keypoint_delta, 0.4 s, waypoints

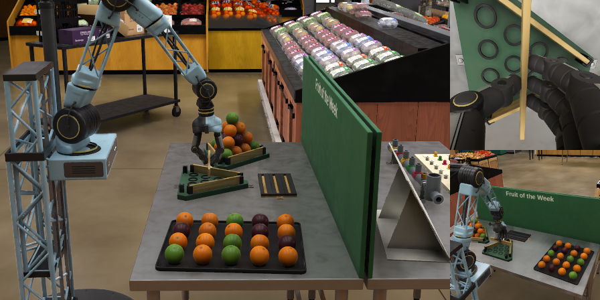R -64 730 2358, 5 100 4, 100 -5 0, 3, tips 0 -15 176, 30 10 179, 0 11 179, -30 11 178. Base. Camera 845, 0 28 96, 100 1 0

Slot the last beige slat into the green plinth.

R402510499505499504496499504t500514494i500491496m500492497r500493497 B500500500
